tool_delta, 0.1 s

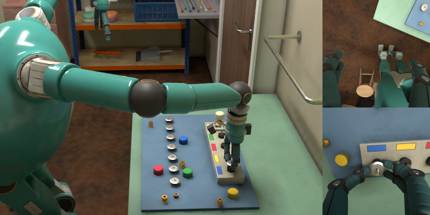R 217 807 1105, 0 100 0, -3 0 100, 24, tips 0 -20 145, 12 21 147, -12 21 147. L -224 567 1618, 0 100 0, 33 0 -94, 126, tips 0 75 145, 12 -74 147, -12 -74 147. Base. Camera 880, 0 49 87, 100 0 0

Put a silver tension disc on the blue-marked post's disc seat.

R500500511500500500485t500506498i500494498m500494499 L500500500
